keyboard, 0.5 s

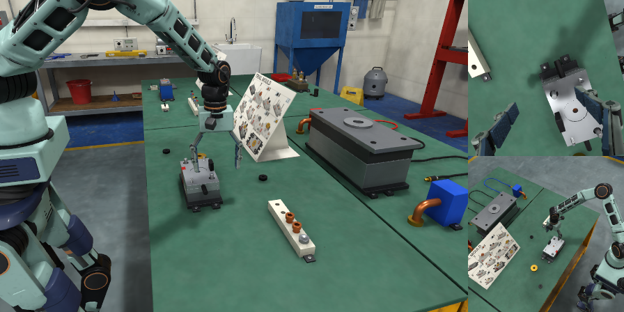R -51 438 844, 0 100 1, -99 1 -16, 112. Base. Camera 552, 0 43 90, 100 0 0

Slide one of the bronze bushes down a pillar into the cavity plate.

> d105 r4 s81 e16
